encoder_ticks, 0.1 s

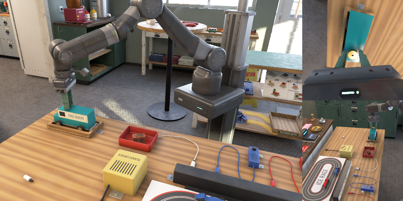R joints 12 62 46 0 72 -149, 716 -206 108, 0 0 -100, 68 73 0, 35. Torso joints 487. Base. Camera 1031 675 547, -59 -68 -43, -76 65 2
2185,2754,2575,2048,2863,351,35,487,0,0,2048

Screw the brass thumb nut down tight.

2185,2754,2575,2048,2863,351,20,487,0,0,2048
